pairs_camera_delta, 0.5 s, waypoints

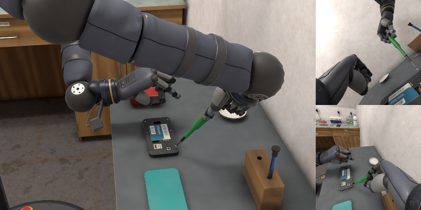R 106 18 841, -44 62 65, 44 -48 76, 1, tips 16 37 124, 16 62 125, 7 45 63, -10 43 56, -22 42 51. L 41 -23 985, 85 29 44, -51 69 52, 0, tips 21 -44 81, 17 -48 124, 6 -44 74, -10 -40 66, -23 -38 60. Base. Camera 1489, -1 -83 -56

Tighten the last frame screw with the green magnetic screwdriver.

R: position x=+3 y=+4 z=-1 rotation rx=-0.1 ry=+0.4 rz=+2.7 grip=-1 thumb thumb_x=+1 thumb_y=+18 thumb_z=-7 index index_x=+2 index_y=-18 index_z=-6 middle middle_x=+0 middle_y=+0 middle_z=+0 ring ring_x=+0 ring_y=-1 ring_z=+0 little little_x=+1 little_y=-1 little_z=+1 | L: position x=+0 y=+0 z=+0 thumb thumb_x=+0 thumb_y=+0 thumb_z=+0 index index_x=+0 index_y=+0 index_z=+1 middle middle_x=+0 middle_y=+0 middle_z=+1 ring ring_x=+0 ring_y=+0 ring_z=+0 little little_x=+0 little_y=+0 little_z=+0 | base forward=+0 left=+0 turn_left=+0.0
